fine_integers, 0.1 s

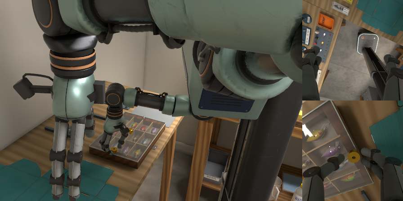R 338 -232 55, 0 0 -100, 69 72 0, 33, tips 0 -25 145, 12 25 147, -12 25 147. L 314 327 460, 0 0 -100, 0 -100 0, 126, tips 0 75 145, 12 -74 147, -12 -74 147. Base. Camera 204 697 763, 0 -89 -46, -100 -4 7
33841,-23210,5548,-11688,-29126,14,3290,0,-2513,14495,1152,2502,14663,-1151,2473,14665,31447,32743,46026,31411,-4,-36,12610,0,7513,14545,1151,-7408,14653,-1151,-7408,14653,0,0,0

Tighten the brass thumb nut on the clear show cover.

33963,-23246,5540,-4298,-31081,40,3303,0,-2598,14489,1151,2481,14663,-1152,2518,14659,31431,32754,46027,31423,-5,-28,12610,0,7515,14544,1151,-7409,14653,-1151,-7409,14653,6,17,2
